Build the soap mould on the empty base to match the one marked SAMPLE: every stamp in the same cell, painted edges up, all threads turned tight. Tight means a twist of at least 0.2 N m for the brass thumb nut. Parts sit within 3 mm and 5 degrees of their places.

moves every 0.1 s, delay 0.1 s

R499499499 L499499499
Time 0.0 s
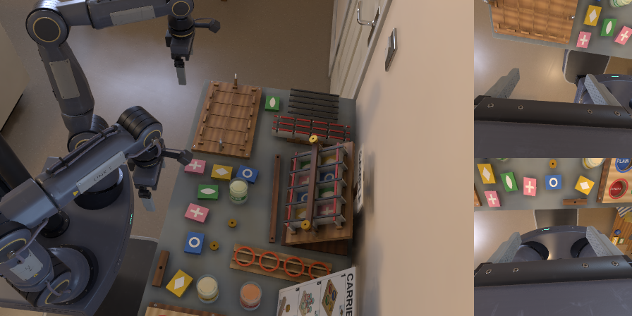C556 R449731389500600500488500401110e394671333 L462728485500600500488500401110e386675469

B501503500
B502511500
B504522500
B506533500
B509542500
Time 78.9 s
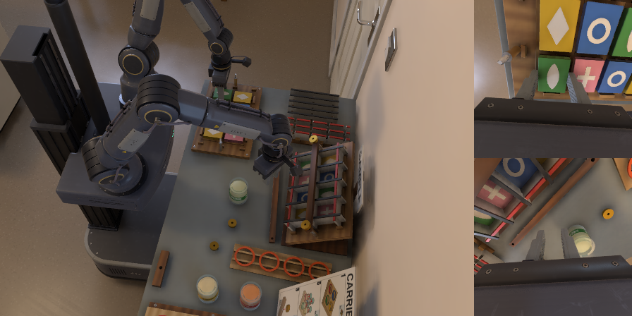C556 R523779423500600500427500432026e454684418 L487801526500600494482494402048e447678547

hold
L498499500500500500510
L498499500500500501507
hold
hold
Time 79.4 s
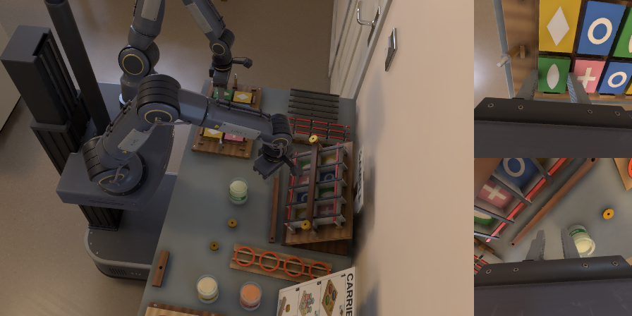C556 R524779423500600500427500432026e454684418 L487802526499600494482494402054e447678547

L500498500
L500491500
L502482499501500499462
L510473495
L520469490
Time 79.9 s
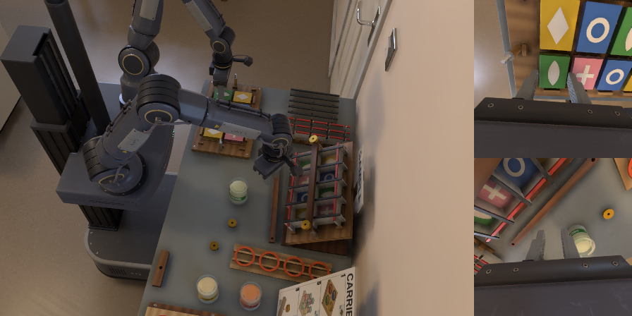C556 R524779423500600500427500432026e454684418 L487798526499600495482495402041e444677548

L532474485
L542482482501500500500
L547490479
L548494478501500500500
L548497478
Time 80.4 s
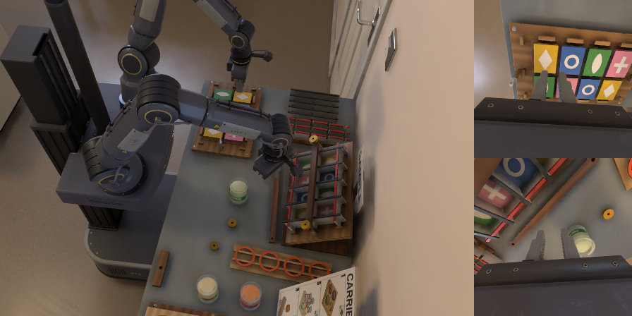C556 R524779423500600500427500432026e454684418 L505787518499600496482496402017e450678544

L548499479501500499500
L549500478
L548499478
L547499478501500499500
L547499479
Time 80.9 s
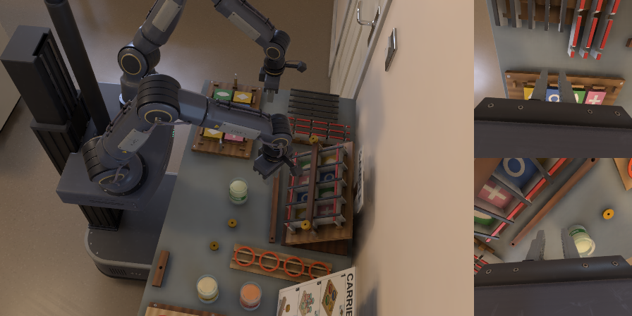C556 R524779423500600500427500432026e454684418 L531786507499600498482497402017e469687534

L549500478501501499500
L548500479
L545503480
R499499500 L539506483501500499500
L527511488
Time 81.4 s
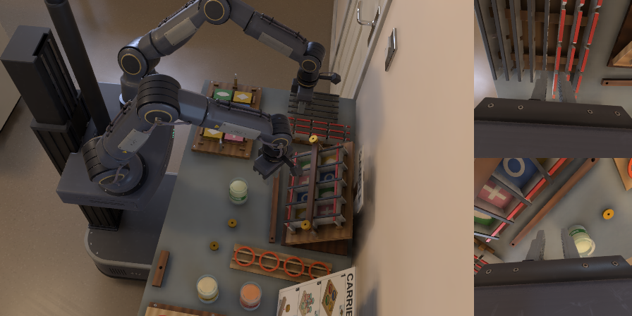C556 R524779423500600500427500432026e454684418 L556787495499600499481499402017e486703521

L516514493
L507510498
hold
hold
hold
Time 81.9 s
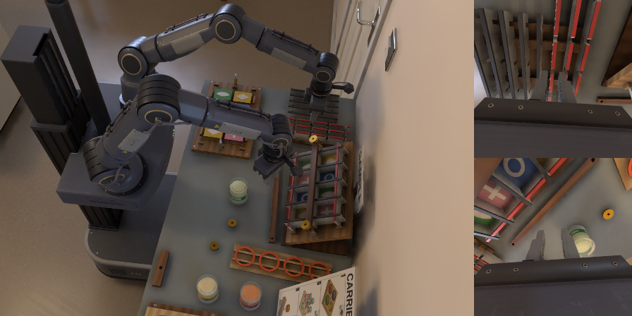C556 R524779423500600500427500432026e454684418 L564792491500600500481500402017e493713516

L498505500
L498511500
L499517501
L499519501
L499518501
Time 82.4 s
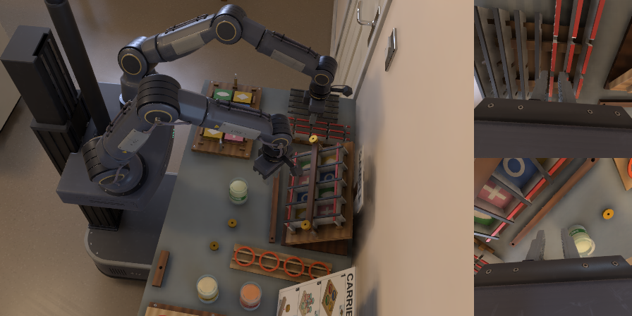C556 R524779423500600500427500432026e454684418 L564796491500600500481500402017e493714516

L499513500
L499507500
L499503500
hold
hold
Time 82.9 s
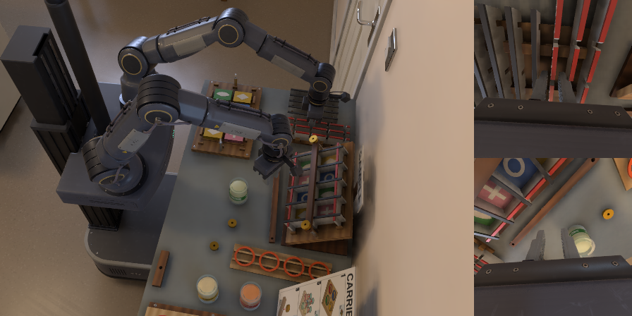C556 R524779423500600500427500432026e454684418 L564802491500600500481500402017e494717516

L499498500500500499483
hold
L499499500
hold
hold
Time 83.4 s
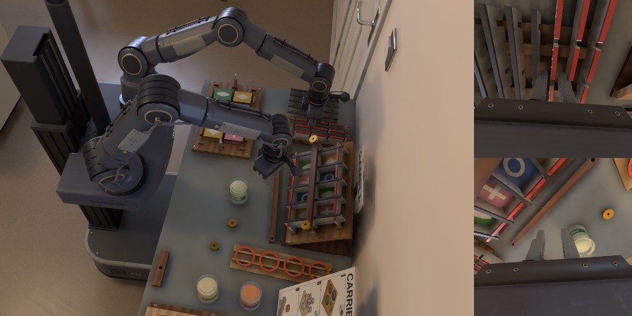C556 R524779423500600500427500432026e454684418 L564802491501600500481500402017e494716516

hold
hold
hold
L499490500
L498479500
L496465501500505500500
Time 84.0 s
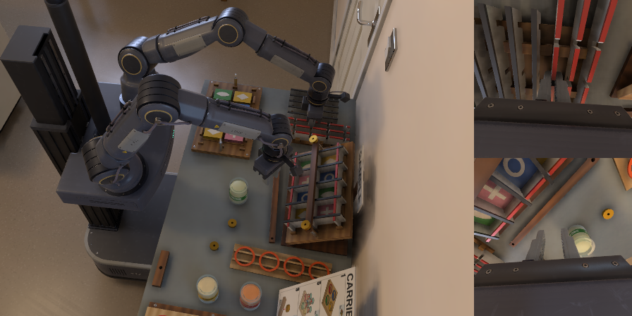C556 R524779423500600500427500432026e454684418 L564801492501600500481500402006e494716516

L491458501500512500500
L478460503500520500500
L462468505500526500500
L452477508500529500500
L447486508500531500500
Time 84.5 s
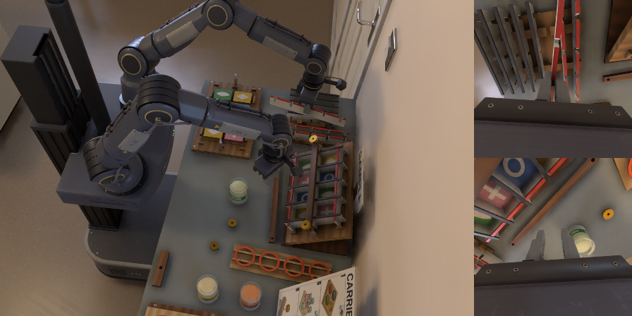C556 R524779423500600500427500432026e454684418 L556783493501600500456500410006e485702522

L445494508500530500500
L445497508500530500500
L444498508500530500500
L445499508500530501500
L444499508500530501500
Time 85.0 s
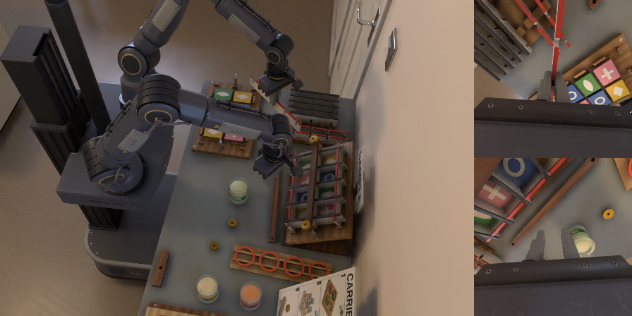C556 R524779423500600500427500432026e454684418 L528780497502600499415501447006e467685535

L445500508500530500500
L444502508500530500500
L448507507500529501500
L460518505500525501500
L473529503499520501500
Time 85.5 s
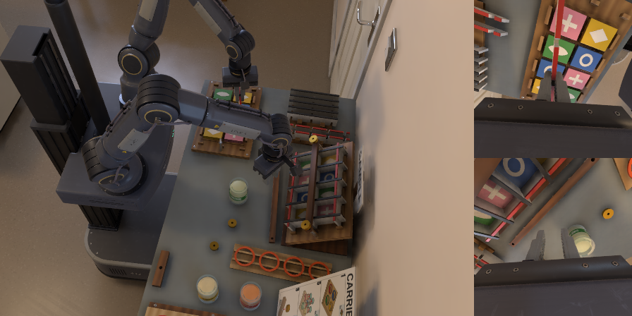C556 R523779423500600500427500432026e454684418 L499781502501600498400501498006e449678545

L487529502499511500500
L495523501500504500500
L499511500
hold
L499499500
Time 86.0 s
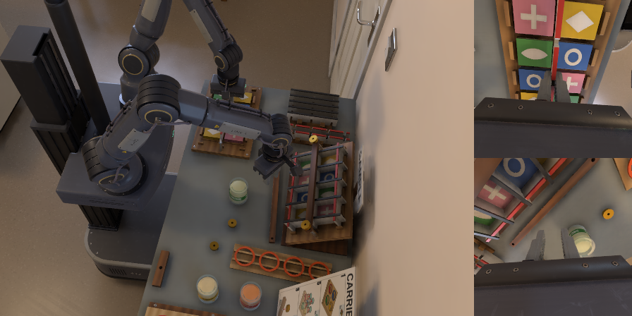C556 R524779423500600500427500432026e454684418 L492793503500600498402500518006e453680545

hold
L499500500
L500504500
L500508500
L499510500
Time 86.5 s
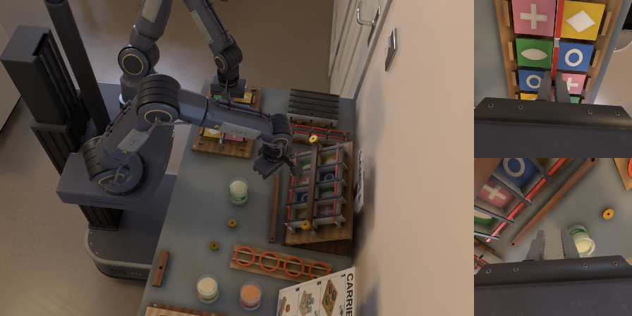C556 R523779423500600500427500432026e454684418 L492795503500600498402500518006e454680545

L499508500
L499504501
L500501502
L499502502
L499504501502500500500
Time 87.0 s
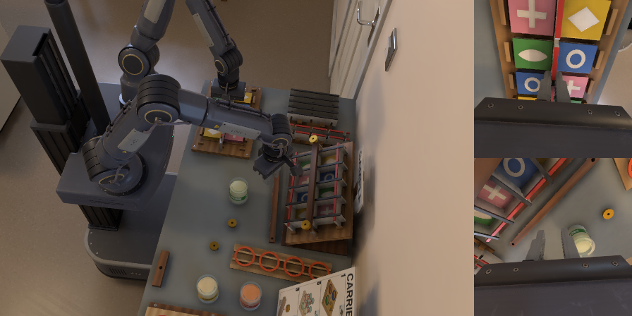C556 R524779423500600500427500432026e454684418 L493798503500600497402500518006e457681544

L499504500
L500503500502499499500
L500502500
hold
hold
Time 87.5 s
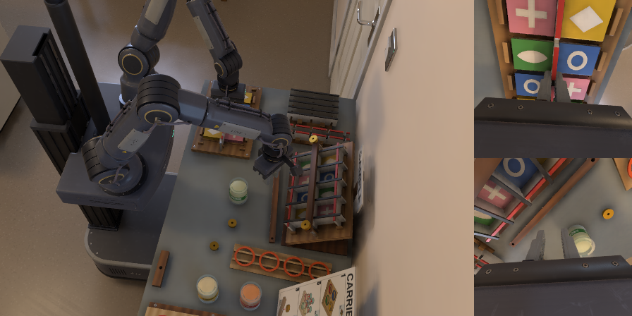C556 R523779423500600500427500432026e454684418 L493799503501600500401501517006e458682542

L499500500501500500511
hold
hold
L499500500
L499495500
L499486500
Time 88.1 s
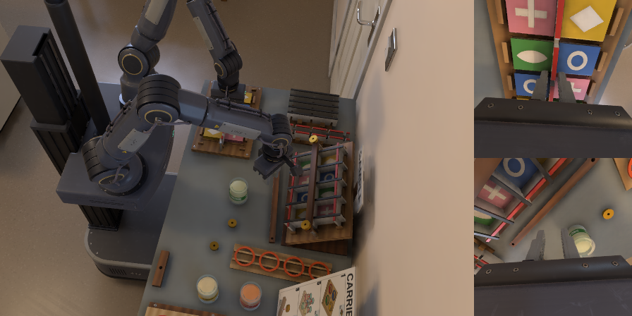C556 R524779423500600500427500432026e454684418 L492800503500600500401500517017e458682542

L503474499500496500500
L510465497500488500500
L522466494500480500500
L537475490500473500500
L548486488500470501500
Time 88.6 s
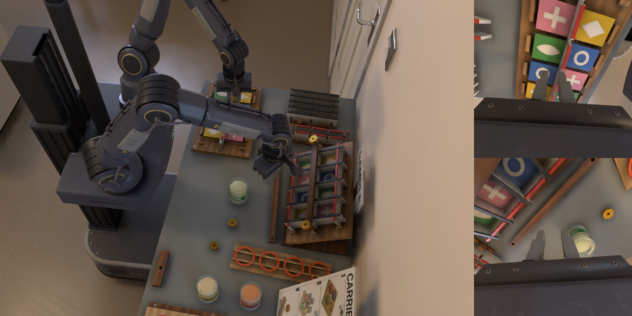C556 R523779423500600500427500432026e454684418 L499786502501600500400501497017e452679544

L553493486499469500500
L553498487500469499500
L553499487500469499500
L552499487500470500500
L553499487500469499500
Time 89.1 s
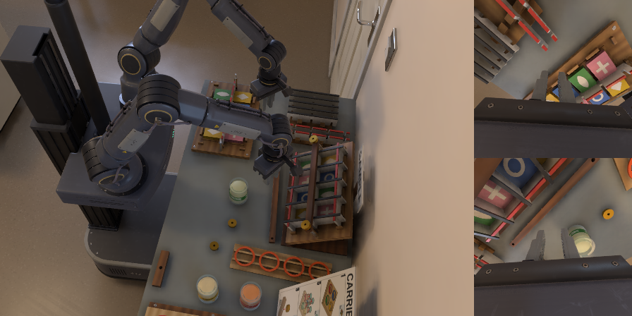C556 R524779423500600500427500432026e454684418 L527783494500600500418500443017e467686533

L552500486500470499500
L552501487500470499500
L550505487500471499500
L547510488500472499500
L536515491500476499500
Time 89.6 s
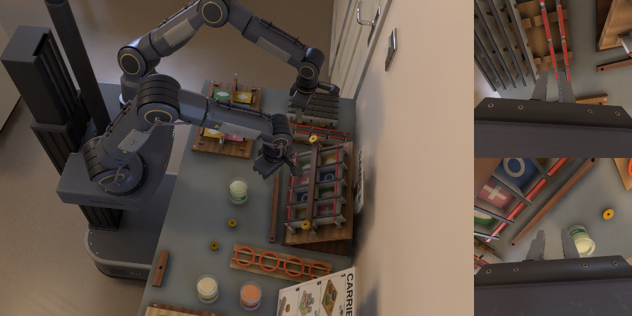C556 R524779423500600500427500432026e454684418 L554785487499600500459500409017e484701519

L522519495500481499500
L509516498499489499500
L503508500499495499500
L500501501500499499500
hold
